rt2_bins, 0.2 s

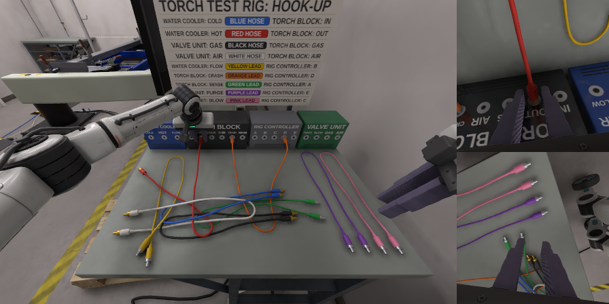R 339 -341 181, 11 17 -98, -85 53 0, 27. L 724 98 81, 51 -1 -86, 4 100 1, 27. Base. Head -2 41. Camera 155 -2 492, 76 -2 -65, -3 -100 0

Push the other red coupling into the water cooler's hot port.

0 128 128 128 128 128 128 201 116 130 143 128 130 131 200 128 128 128 128 128
